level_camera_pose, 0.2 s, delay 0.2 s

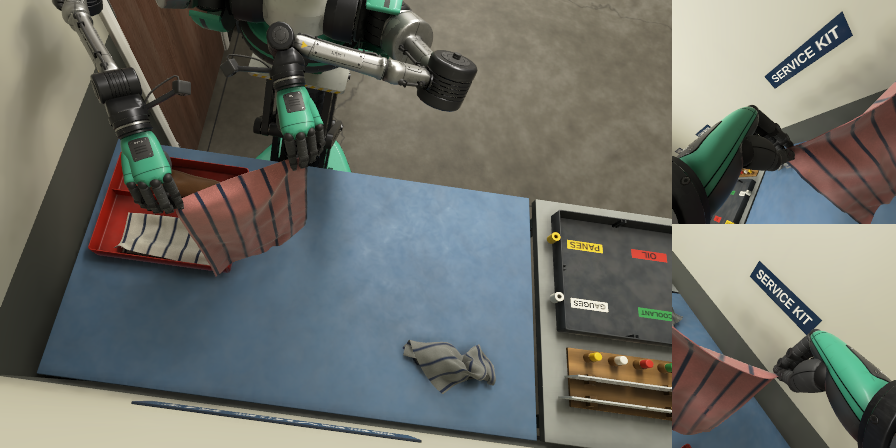R -246 791 337, 16 90 -40, 35 -43 -83, 0, tips 14 47 123, 22 51 126, 4 50 125, -13 47 122, -27 49 109. L -25 790 432, 11 90 -42, -24 43 87, 0, tips 15 -38 126, 20 -52 126, 4 -51 127, -12 -47 122, -27 -49 109. Base. Camera 2083, 6 93 36, 100 -7 0
R438698334516590460535457417000t500500500i500500500m500500500r500500500l500500500 L494697358511590458476543587000t500500500i500500500m500500500r500500500l500500500 B500500500

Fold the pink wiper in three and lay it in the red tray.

Rt504517492i498488495m501494497 Lt502475489i499514494m501509495 B500500363
